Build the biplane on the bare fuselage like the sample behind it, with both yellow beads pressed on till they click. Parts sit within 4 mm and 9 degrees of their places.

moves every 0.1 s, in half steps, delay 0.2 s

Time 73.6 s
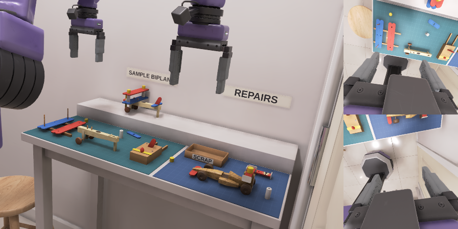C517 R518534411500600500591500458094e437461397 L433538509500600500591500458094e364481461

hold
B502500495
B508500482
L502500501 B515500463
R504502499 L506502502 B521499447
L508504501 B525499437
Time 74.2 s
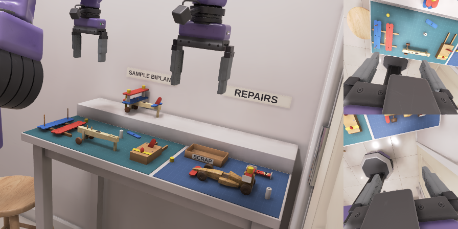C517 R519533408500600500589500455094e438461397 L438538509501600500589500455094e367481462

L507502498 B528498433
B527498435
B524499443
B518499458
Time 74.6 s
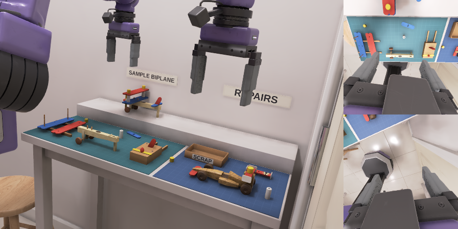C517 R528534390500600500579500439094e445461394 L468538504500600500579500439094e387481471

B511500473
R496498501 L494498500 B504500489
R496498501 L491496501
hold
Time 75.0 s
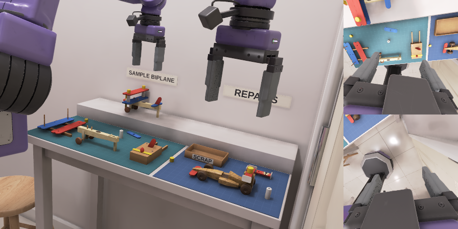C517 R532534378500600500572500430094e451461392 L485539499500600500572500430094e404482476

R499498502
L502502501
hold
R500500500
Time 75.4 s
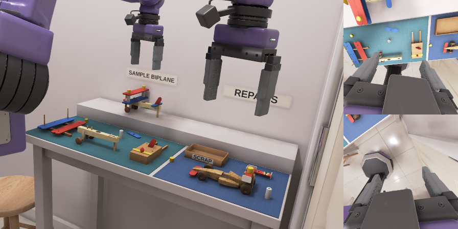C517 R532534379500600500572500430094e451461392 L484538499500600500572500431094e403481476

hold
hold
hold
hold
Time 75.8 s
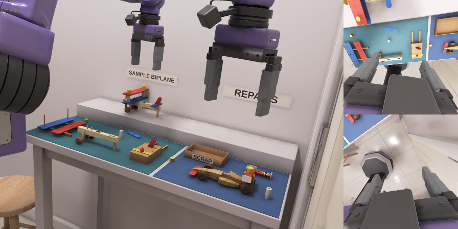C517 R532534379500600500572500430094e451461392 L484538499500600500572500431094e403481476

hold
R502504501497502501500
R509514505493508502500e515502499
R518528510488514504500e529504497
R528544516482520504500e544506494
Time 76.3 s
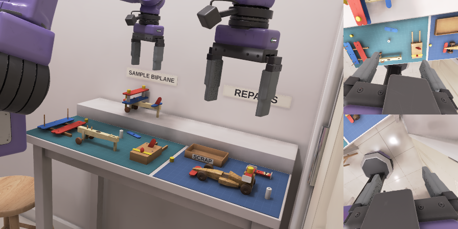C517 R532534379500600499571500430094e451461392 L484538499500600500572500431094e403481476

R538560524477526505500e559510495
R549572534475532500500e570516493
R555582547475536493500e580522490
R563588561477540486500e585528488
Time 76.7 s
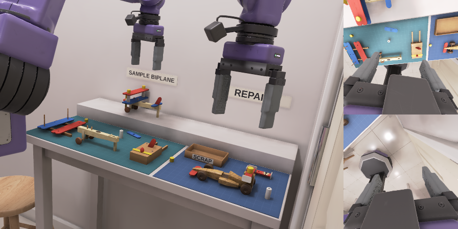C517 R537542382496599489562494422094e458462391 L484538499500600500572500431094e403481476

R567592575482542479500e590534485
R571592588490544473500e591540483
R571588599501546466500e588544480
R571578606513548464500e583546476
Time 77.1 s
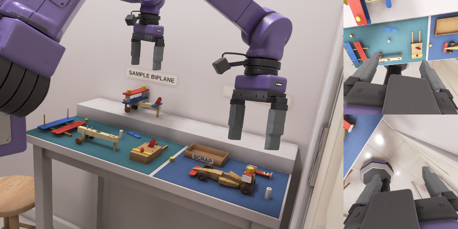C517 R548557392499597476542478412094e472466390 L484538499500600500572500431094e403481476

R567566606521548465500e575546473
R562552600528548468500e567546473
R557540592531546471500e558544474
R551528577530542475500e547538476
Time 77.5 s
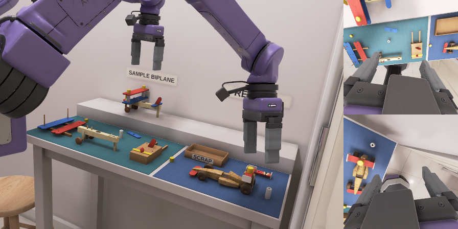C517 R559570409511597480511479403094e487474387 L484538499500600500572500431094e403481476

R542518561526536480500e536530481
R532510543522526486500e525522483
R518504528516516491500e515512488
hold
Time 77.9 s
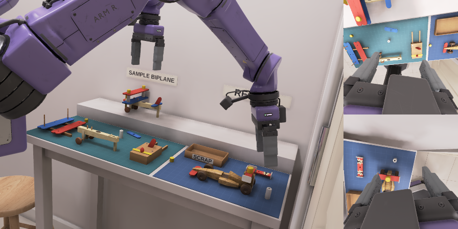C517 R568575422521597492486495401094e495481383 L484538499500600500572500431094e403481476

R502500505
hold
hold
R505522498500500500460 L476514508500498500460
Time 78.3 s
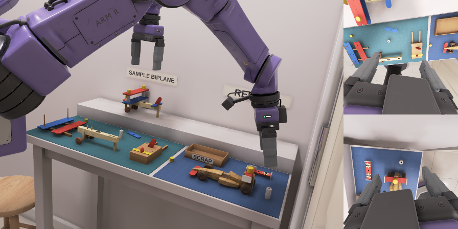C517 R569575424524597496480500402094e497483382 L484538499500600500572500431094e403481476

R510544497498500499460 L450528516500494500460
R517566495498500499460 L419544526500492500469
R518572498500500500481 L398554532500490500500
R516566497500500500500 L386560536500488500500
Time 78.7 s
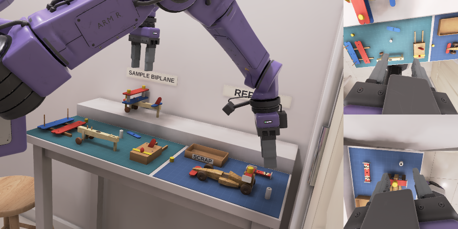C517 R570580424524597495481500402041e498484382 L479541501500600500573500432054e400479477

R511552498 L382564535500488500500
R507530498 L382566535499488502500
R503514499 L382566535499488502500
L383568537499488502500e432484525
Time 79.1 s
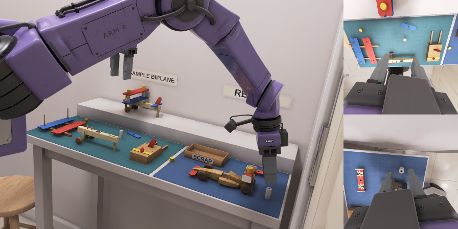C517 R573590424523597495481500402035e502491385 L461551507501600500578500437052e387470479

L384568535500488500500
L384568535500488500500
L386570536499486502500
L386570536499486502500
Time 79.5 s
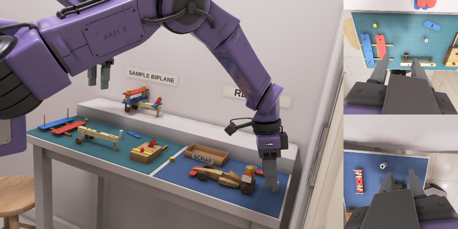C517 R573591423524597495481500402035e502492386 L441563513501600500582500443052e375467483

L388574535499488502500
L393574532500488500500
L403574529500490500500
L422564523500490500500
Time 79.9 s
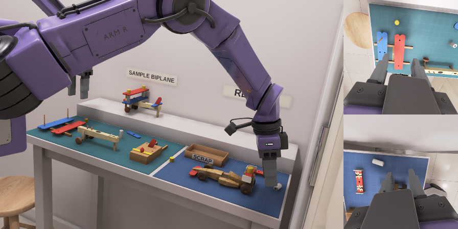C517 R573591423524597495481500402035e502492386 L422575519500600500586500449052e367466487

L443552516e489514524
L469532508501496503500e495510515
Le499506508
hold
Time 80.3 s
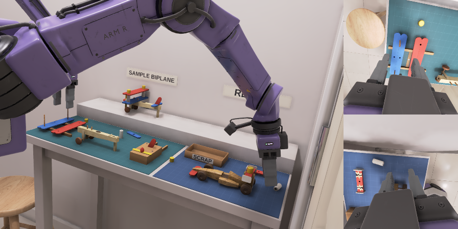C517 R573591423524597495481500402035e502492386 L409586523501600499589499454052e362468491

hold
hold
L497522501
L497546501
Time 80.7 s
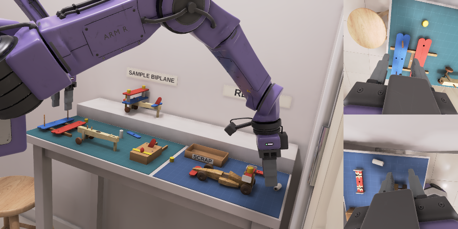C517 R573591423524597495481500402035e502492386 L408587523500600500589500454052e362469492

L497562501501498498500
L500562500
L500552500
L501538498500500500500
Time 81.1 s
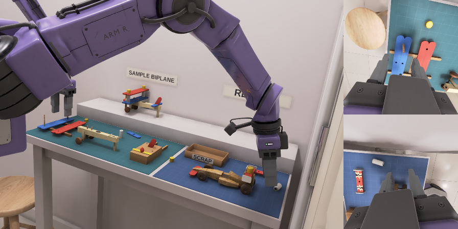C517 R573591423524597495481500402035e502492386 L408594523500600500589500454052e365472494

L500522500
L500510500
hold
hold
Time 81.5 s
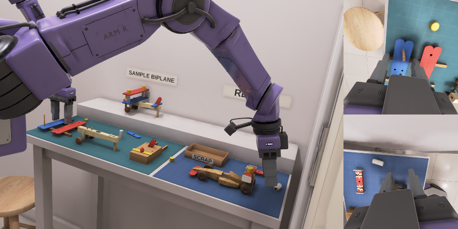C517 R573591423524597495481500402035e502492386 L408601523500600500589500455052e369475497

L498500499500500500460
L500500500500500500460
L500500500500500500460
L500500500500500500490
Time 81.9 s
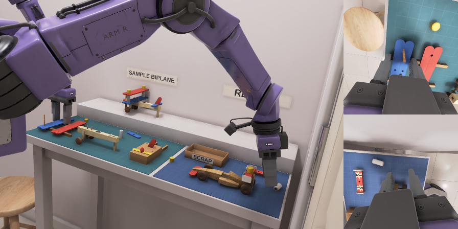C517 R573591423524597495481500402035e502492386 L408601523500600500589500455035e370476497

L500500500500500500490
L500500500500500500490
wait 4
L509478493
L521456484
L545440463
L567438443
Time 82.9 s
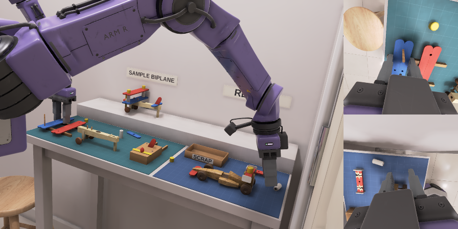C517 R573591424524597495481500402035e502492386 L409599523500600500589500455035e370475497

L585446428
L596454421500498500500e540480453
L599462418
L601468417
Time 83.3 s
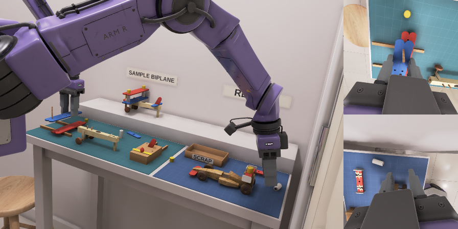C517 R573591423524597495481500402035e502492386 L420589513500600501589500455035e372470489

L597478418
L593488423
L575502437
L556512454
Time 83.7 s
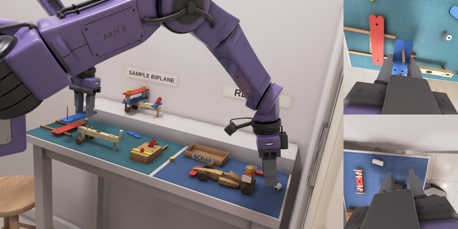C517 R573591423524597495481500402035e502492386 L437584500500600501590501455035e381468481

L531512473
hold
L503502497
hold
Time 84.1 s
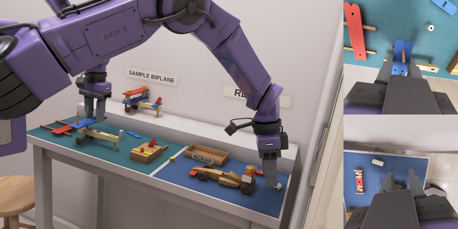C517 R573591423524597495481500402035e502492386 L446586492500600500590500455035e389470477

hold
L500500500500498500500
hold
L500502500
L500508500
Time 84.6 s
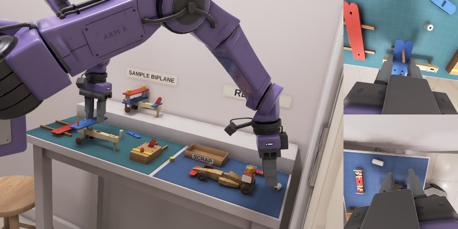C517 R573591423524597495481500402035e502492386 L446586492500600500590500456035e390470477

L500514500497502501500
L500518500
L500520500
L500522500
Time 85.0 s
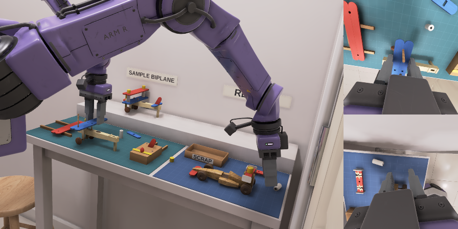C517 R573591423524597495481500402035e502492386 L446587492500600500590500456035e390471477

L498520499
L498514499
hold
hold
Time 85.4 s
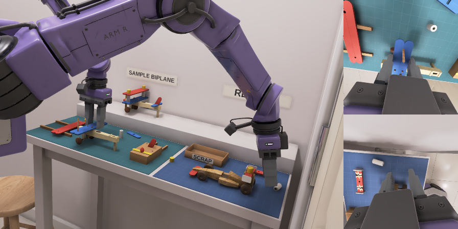C517 R573591423524597495481500402035e502492386 L446591492499600499590500455035e392473478

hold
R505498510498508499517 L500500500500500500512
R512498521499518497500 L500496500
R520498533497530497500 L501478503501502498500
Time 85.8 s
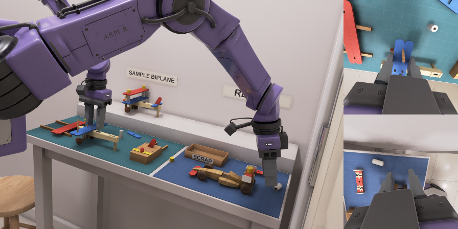C517 R573591423524597495480500402035e502492386 L446591492500600499590500455035e393473478

R526500541496536494500 L503456503503506497500
R529500544496540492500 L509428505505516493500
R528502546496542492500 L518414509508526490488e449466495
R528506542497540490500 L540420520511534487500e462480506
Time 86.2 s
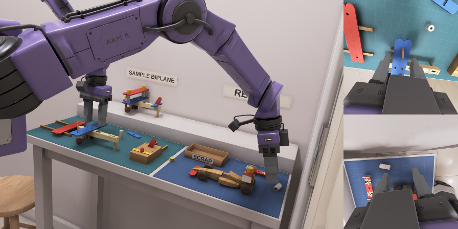C517 R577591429524596489464498407052e502497392 L446587492501600500589499454047e391471478

R527510539497538490500 L561444532513538488500
R522514529497530490500 L577492540513540488500
R517516519498522493500 L579536541515540488500
R510512508499514496500 L570568535515538488500
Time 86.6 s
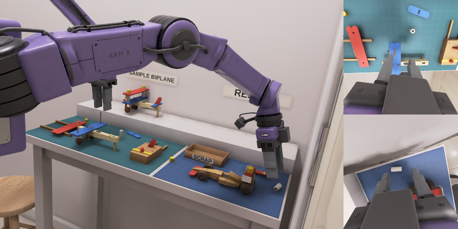C517 R581592436526595481443499418052e502510401 L453575496508599506578497437035e384467477

R506506502 L554580527515534488500
L536574519514528490500
L523558514512522491500
L510536508
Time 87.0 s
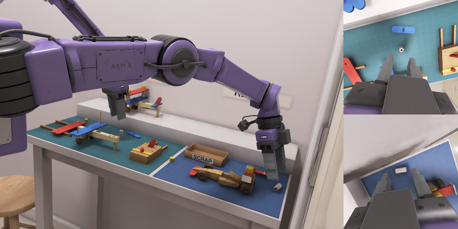C517 R583594437526594478436500423052e502519404 L465585502516598511562498422035e393475482

L505518504
L500506500501502498500
hold
hold
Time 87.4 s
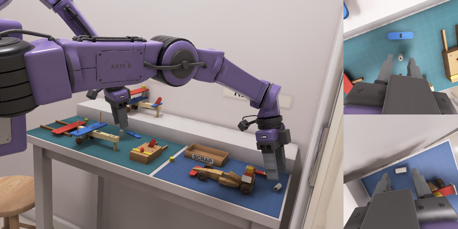C517 R583594437526594478436500423052e502519404 L467591503520597513556500417035e397479482

hold
R506520496 L504520501
R512540489 L508540503
R515550488 L509550505
R514544490 L509542505
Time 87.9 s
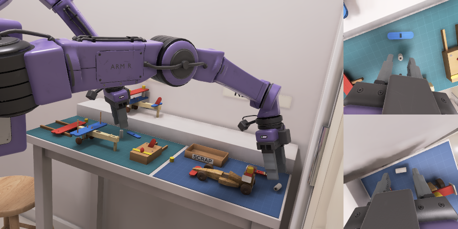C517 R583594437526594478436500423052e502520404 L467592503520597513556500417035e397479482

R508528494 L506526502
hold
hold
hold
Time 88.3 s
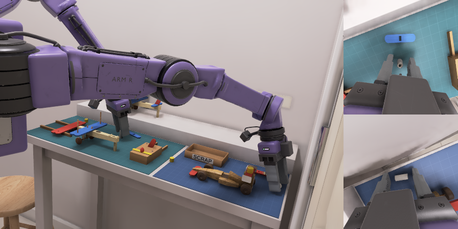C517 R586602436526594478436500423052e503529403 L468599504520597513556500417035e401484483

hold
R500500500500500500460 L500500500500500500465
R500498500500500500460
R500498500500500500460
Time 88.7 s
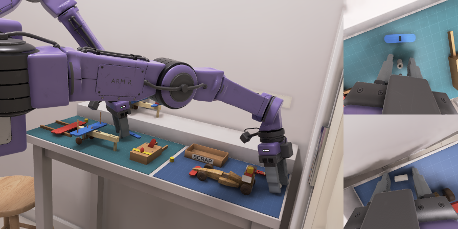C517 R586602435526594478436500423052e503530403 L468599504520597513556500417035e402484483

R500500500500500500490
R500500500500500500490
R500500500500500500490
hold
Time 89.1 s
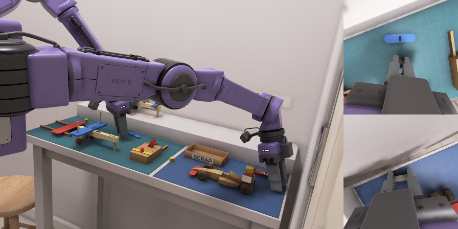C517 R586602435526594478436500423029e503531403 L468599504520597513556500417011e402484483

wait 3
R497478503499496502500 L495478496500504500500
R492454506499490502500 L487456489499512502500
R481426512501480504500 L474434476499524502500
R467412516501468509500 L462426463499534502500e431450514
R448412526502460511500 L451426453499542502500
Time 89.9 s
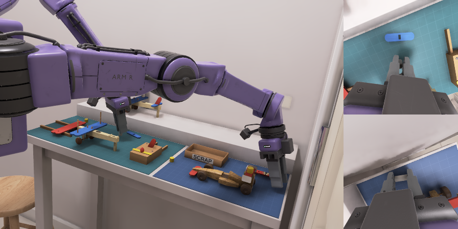C517 R585598436526594479439499421029e503527403 L467595503520597513553500415011e400482483

R432422537502456511500e476384483 L443430444499546502500
R416440547501456509500e471396486 L440436436499548502500
R407454554501456509500e466412488 L435442432499548502500
R400468556501454509500 L432448429499550502500
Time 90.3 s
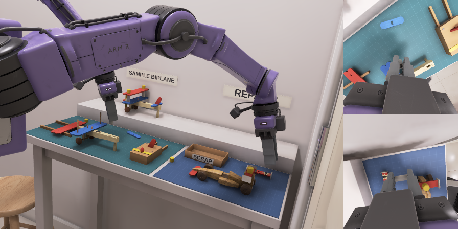C517 R577584441525596486459497409029e500506401 L459583495522597507531500405011e387474485

R399480558503454510500 L430454429497548501500
R397490559504454508500 L432464429498548499500
R397496559504454506500 L437474433498544499500
R397500559502454505500 L447490445501536498500
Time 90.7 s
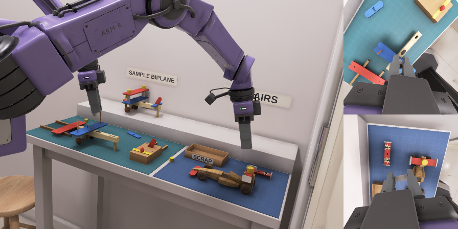C517 R560579451523597494485497401029e494492400 L448574483523597501503500400011e373467486

R397504559503454503500 L461504461500528500500
R397510559503454503500e478478503 L478508477
R397512559503454503500 L491506488498508499500
R398516560504454501500
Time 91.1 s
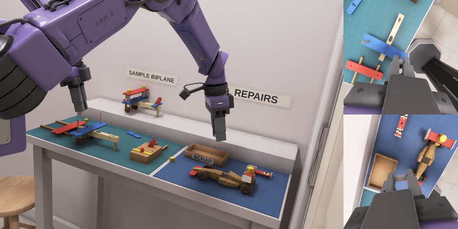C517 R542579461522598502512499401029e489485400 L439572474524597496483500401011e363466487

R398516560504454501500
R397520559504454499500
R397522559505454498500
R397524559505454498500
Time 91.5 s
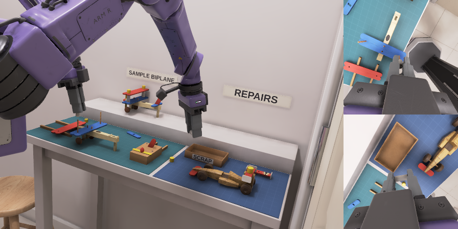C517 R525582471520598509538501408029e484482402 L439573473524597495481500402011e362466488

R399526558505454498500e481506525
R399528558506454496500e482510528
R400532556506454496500e479514531
R402534557506454494500e470516536
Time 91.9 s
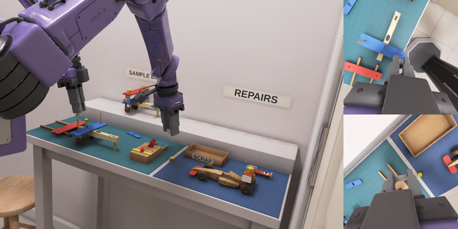C517 R507586481518597517562502421029e480482406 L439573473524597495481500402011e362466488

R402536557506454494500e467518539
R407540554507456492500e466522541
R416542547507460492500
R434538538506468494500
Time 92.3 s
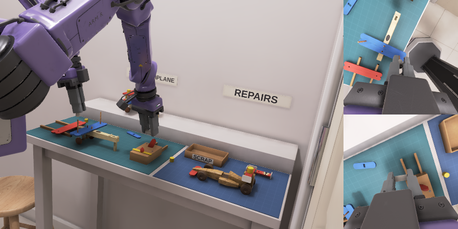C517 R491592490516596525581502441029e475484412 L439573473524597495481500402011e362466488

R450532527504476495500 L500500500
R473524516503484497500
R487522508
R497522501
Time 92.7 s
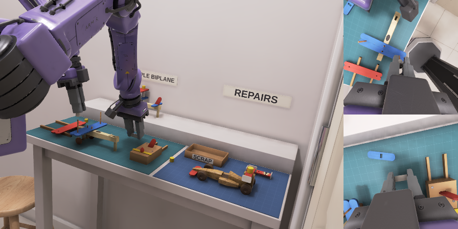C517 R480598497515594530590500457029e470488418 L439573473524597495481500402011e362466488

R500520500500500500500
hold
hold
L500500500
